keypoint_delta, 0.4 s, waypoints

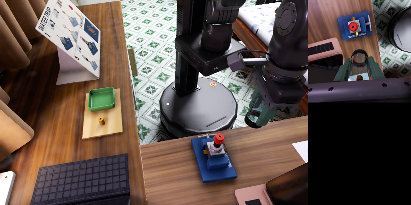R 220 374 286, 0 100 0, -1 0 100, 40. Camera 1335, -5 75 66, 100 6 0

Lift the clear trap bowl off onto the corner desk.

R547549508463501527539500473
